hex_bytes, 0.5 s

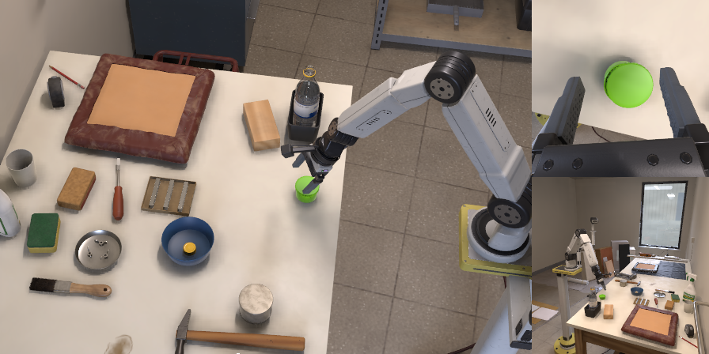R 126 1525 1153, -43 90 1, -32 -16 93, 64. Camera 1626, 2 80 60, 100 -2 0

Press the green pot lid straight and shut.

62685880180E7FAC85000
